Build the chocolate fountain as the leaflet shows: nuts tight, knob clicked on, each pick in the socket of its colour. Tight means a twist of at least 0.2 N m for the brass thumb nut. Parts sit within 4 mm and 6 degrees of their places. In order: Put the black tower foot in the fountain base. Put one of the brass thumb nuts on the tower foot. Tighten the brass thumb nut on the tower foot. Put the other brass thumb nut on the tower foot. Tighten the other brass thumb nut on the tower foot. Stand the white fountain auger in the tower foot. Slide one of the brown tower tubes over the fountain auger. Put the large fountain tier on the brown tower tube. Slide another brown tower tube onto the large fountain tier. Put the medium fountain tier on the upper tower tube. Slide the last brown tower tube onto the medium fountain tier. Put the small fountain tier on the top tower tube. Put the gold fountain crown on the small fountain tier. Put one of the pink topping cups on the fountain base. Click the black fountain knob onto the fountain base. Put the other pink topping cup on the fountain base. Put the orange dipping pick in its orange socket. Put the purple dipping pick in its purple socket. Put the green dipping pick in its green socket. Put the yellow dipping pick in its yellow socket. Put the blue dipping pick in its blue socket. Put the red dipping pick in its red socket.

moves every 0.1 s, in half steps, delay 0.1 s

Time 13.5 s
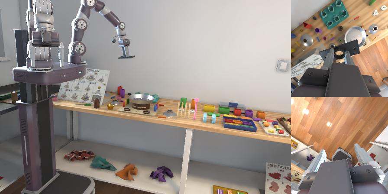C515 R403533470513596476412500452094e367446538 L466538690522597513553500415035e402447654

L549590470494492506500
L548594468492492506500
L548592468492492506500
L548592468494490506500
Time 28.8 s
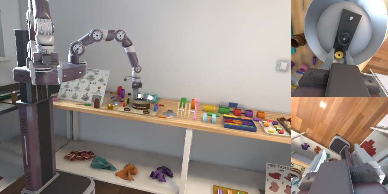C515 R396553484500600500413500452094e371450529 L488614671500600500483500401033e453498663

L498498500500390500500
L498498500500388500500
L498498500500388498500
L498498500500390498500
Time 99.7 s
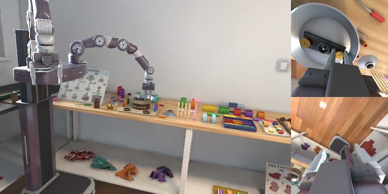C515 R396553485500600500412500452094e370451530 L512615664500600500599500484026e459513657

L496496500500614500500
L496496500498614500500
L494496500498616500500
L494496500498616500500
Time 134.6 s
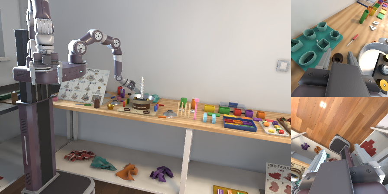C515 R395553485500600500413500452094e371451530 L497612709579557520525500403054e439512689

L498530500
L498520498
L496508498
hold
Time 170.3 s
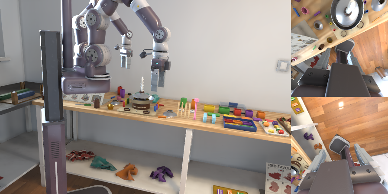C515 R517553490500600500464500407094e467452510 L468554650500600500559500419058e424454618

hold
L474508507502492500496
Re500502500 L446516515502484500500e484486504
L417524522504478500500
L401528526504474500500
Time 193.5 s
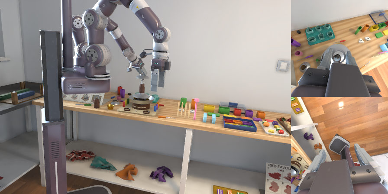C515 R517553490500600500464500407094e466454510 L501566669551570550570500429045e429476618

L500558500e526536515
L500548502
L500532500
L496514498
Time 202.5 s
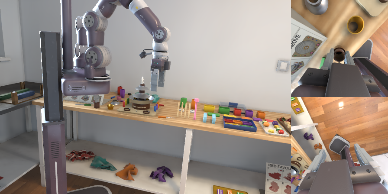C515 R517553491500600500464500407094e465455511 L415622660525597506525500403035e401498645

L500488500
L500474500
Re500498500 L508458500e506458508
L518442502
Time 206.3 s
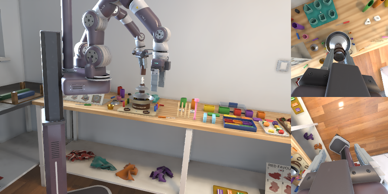C515 R517553491500600500464500407094e465454511 L501553668519596519569501428035e442458628

L498504500498500500500
L498512500496500500500
L498522500
L498530500
L498534498
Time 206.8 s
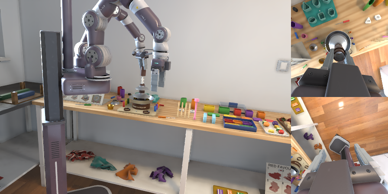C515 R517553491500600500464500407094e465454511 L501556669518597517569499428035e443459630

L498538498
L496550500
L496558500
L496546500
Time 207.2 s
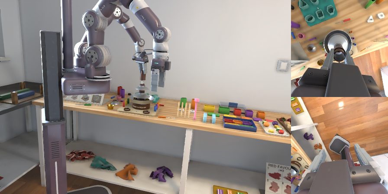C515 R517553490500600500464500407094e465454511 L501565668518597517569499428035e447463632

L496528500
L496518500
L498518498
hold
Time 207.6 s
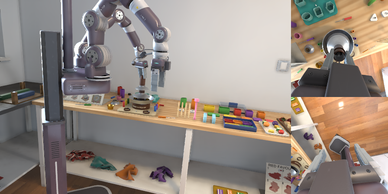C515 R517553491500600500464500407094e465454511 L501573669519597517569499428035e450467634

hold
hold
L498502500498500500513
hold
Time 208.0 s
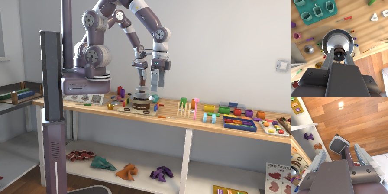C515 R517553490500600500464500407094e466454511 L501574669519597517569500428035e451467634

hold
hold
hold
hold
hold
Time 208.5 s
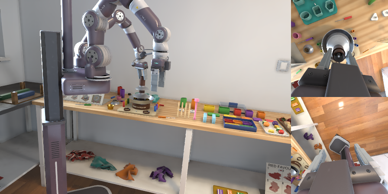C515 R517553491500600500464500407094e465454511 L501575669519597517569499428048e451468635

L498486500
L498472500
L494452500500496500500
L488440504500492500516
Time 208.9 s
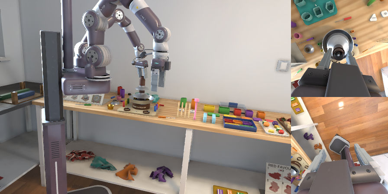C515 R517553491500600500464500407094e465454511 L501571669519597517570499428048e450466634

L470438513500484500500
L447450525500478500500
L425474536500472500500
L409498544502468500500
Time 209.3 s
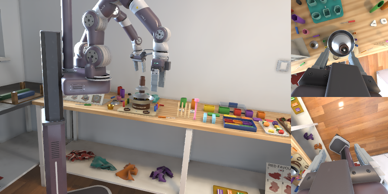C515 R517554490500600500464500407094e465454511 L493560672517597519578499438064e442460631

L401524546502466502500
L401544546500464502500
L407562542500464502500
L413572540500464500500
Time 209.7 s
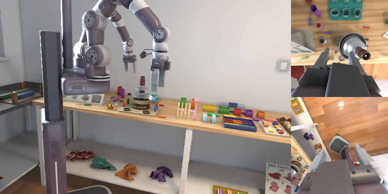C515 R517553491500600500464500407094e466454511 L474566682511597523591499459064e435458635

L421582536502464500500
L427588532502464502500
L433594528502464502500
L439598527502464500500
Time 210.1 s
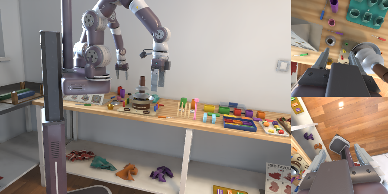C515 R517553491500600500464500407094e465454511 L460581689506597525598499480064e435467646

L447602523502464500500
L454604519502464500500
L464600513502468500500
L474590507502472500500
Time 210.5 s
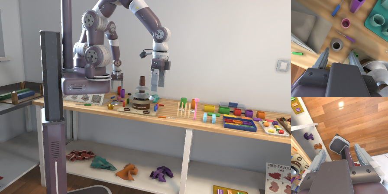C515 R517553491500600500464500407094e465454511 L448605694498597525600500509064e433485653

L484574504502476500500
L492556502502482500500
L496536500
L498522498
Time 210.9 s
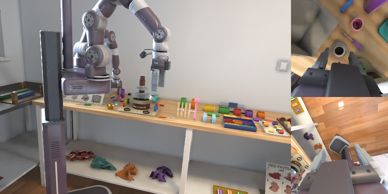C515 R517553491500600500464500407094e465454511 L445620696494597525597500524064e433501655

hold
hold
hold
hold
hold
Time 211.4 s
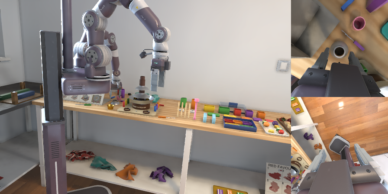C515 R517553491500600500464500407094e465454511 L445622695494596526597500524064e433504655

L500500498
hold
hold
L500498498
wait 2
L498510500
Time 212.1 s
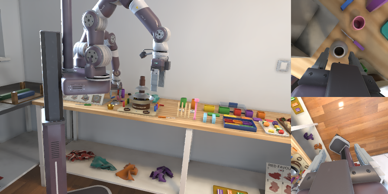C515 R517553491500600500464500407094e465454511 L445622695494596526597500524064e434504655

L498520502498498500500
L498526500
L500524500
L500520500
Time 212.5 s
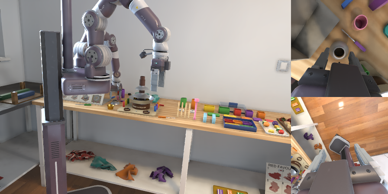C515 R517553491500600500464500407094e465454511 L445625695493597525597500525064e434507657

L498514500
L498508498
hold
hold
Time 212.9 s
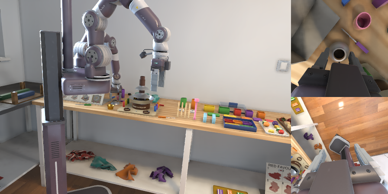C515 R517553491500600500464500407094e465454511 L445629696493597525597500525064e434510657

L500498500500500498473
hold
hold
hold
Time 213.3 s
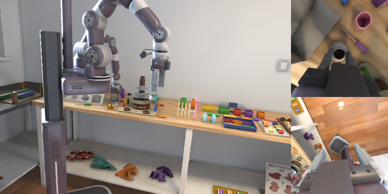C515 R517553491500600500464500407094e465454511 L445629696494597524597500525045e434511657

L498498498502500500492
hold
L498498500500500500500
hold
hold
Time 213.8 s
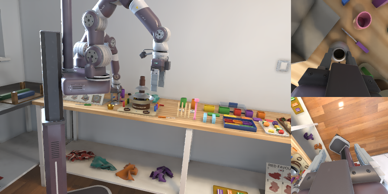C515 R517553491500600500464500407094e465454511 L445629695494597525597500525045e434511656

L500486498
L500472498
L504448498502506502500
Re500502500 L510426496504514504500e504434488
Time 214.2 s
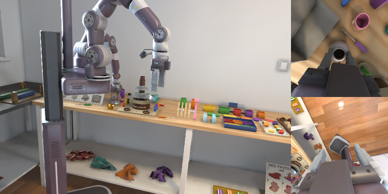C515 R517553491500600500464500407094e465454511 L445627695494597525597500525045e434508656

L520406490504522506500
L532396485504526506500
L540394481504530508500
L547396477504530508500
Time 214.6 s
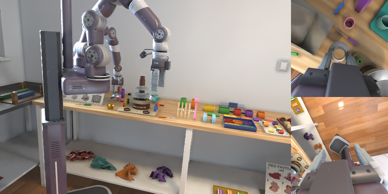C515 R517553491500600500464500407094e465455511 L448612694494596528599502514045e435492651

L551398475502530506500
L553400475498532504500
L557402473498532504500
L561406469498532504500
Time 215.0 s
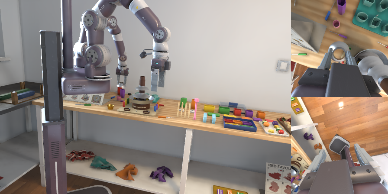C515 R517553491500600500464500407094e465455511 L459590690497595532599506492045e437475643

L565410467496534502500
L569412466494534500500
L575418464494536498500
L581424460494538498500
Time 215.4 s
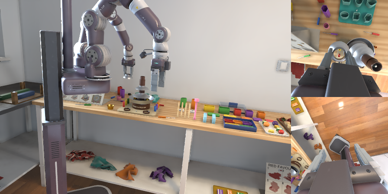C515 R517553491500600500464500407094e465455511 L473569682503595530594508466045e437463634

L587434456492538498500
L589448456492536496500
L579474462494532494500
L563498467494528496500
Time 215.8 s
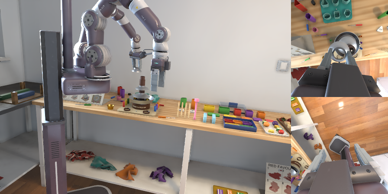C515 R517553490500600500464500407094e465455511 L491555674511596524582505443045e439458629

L542520479496522496500
L524532489496516496500
L510528494498510496500
L502516498
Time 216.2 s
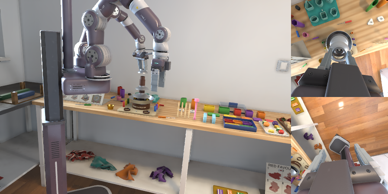C515 R517554490500600500464500407094e465455511 L500557669516597519572502431045e444461629

hold
hold
hold
L498500498
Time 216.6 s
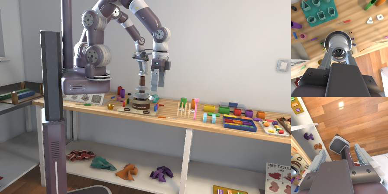C515 R517553490500600500464500407094e465455511 L501560669518597518570500429045e444462630

L496504498
L494508498498500500500
L494508498
L496508500
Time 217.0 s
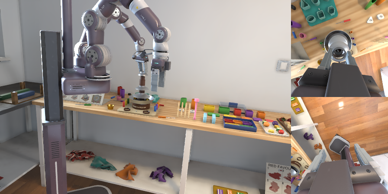C515 R517553491500600500464500407094e465455511 L501562668518597517570500429045e445463630

L496510500
L496510500
L496508500
L498508498
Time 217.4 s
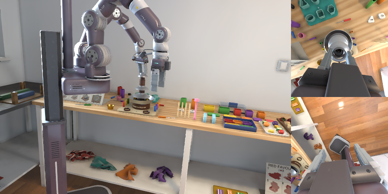C515 R517553491500600500464500407094e465455511 L501564668518597517570500429045e446464631

L498510498
L498510500
L498510500
L496510500
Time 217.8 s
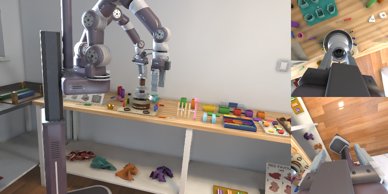C515 R517553491500600500464500407094e465455511 L501567668518597517570500429045e447465631

L496510498
L498510498
L498508500
L498508500
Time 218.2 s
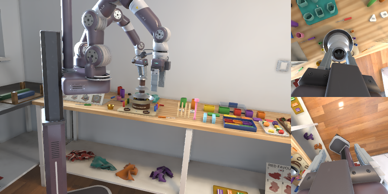C515 R517553491500600500464500407094e465455511 L501570668518597517570500429045e447466632

L498510500
L498510500
L498510500
L498510500
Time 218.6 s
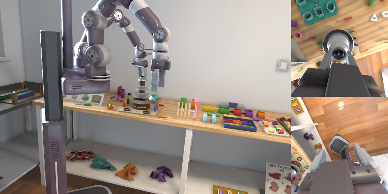C515 R517553491500600500464500407094e465455511 L501572668518597517570500429045e448467633

L498510500
L498510500
L498508500
L498504498
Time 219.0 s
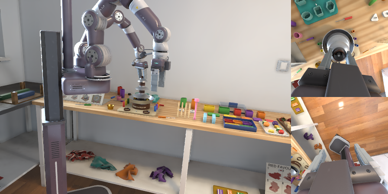C515 R517553491500600500464500407094e465455511 L501574668518597518570500429045e449469633

hold
hold
L498502500498500500513
hold
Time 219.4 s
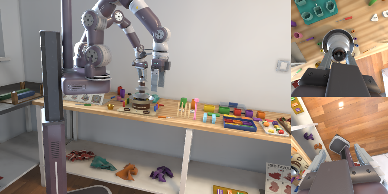C515 R517553490500600500464500407094e465455511 L501574668518597518570500429050e450469633

hold
hold
hold
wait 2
L498486500
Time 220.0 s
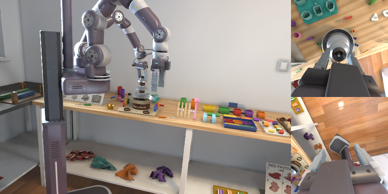C515 R517553490500600500464500407094e465455511 L501574668518597517570499429058e450469633

L496474500
L490458498502502500500
L482450496504506502500
L464454493504510504500
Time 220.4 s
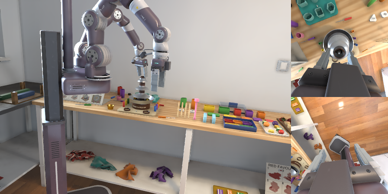C515 R517553491500600500464500407094e465455511 L500568668518597518569500428058e447466632

L444468491504512506518
L422492486504514506500
L408514482504516506500
L402536480502516506500
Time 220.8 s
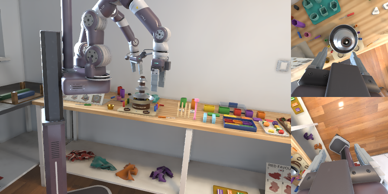C515 R517553490500600500464500407094e465455511 L487564666517597519562505422076e439459628

L404550480500518506500
L410562482500518506500
L416570484500518504500
L422576484498518502500
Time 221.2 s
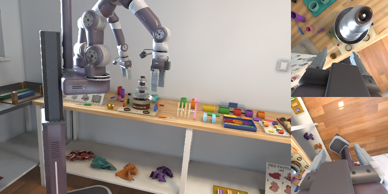C515 R517553490500600500464500407094e465455511 L468575662516597518551508415076e433459629

L428580484498518502500
L434584486498518500500
L436586487496518498500
L442588487496518496500
